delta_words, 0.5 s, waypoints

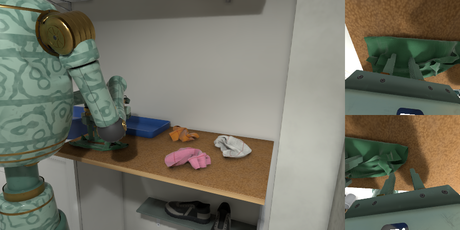R -237 361 1062, 0 100 0, 99 0 -11, 41. L -373 413 1146, 1 100 0, 81 -1 -59, 35. Base. Camera 440, 0 25 97, 100 -1 0

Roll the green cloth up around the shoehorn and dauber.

R left 2 down 2 away 1 cw 4 L left 12 up 1 near 20 cw 1 B500500500
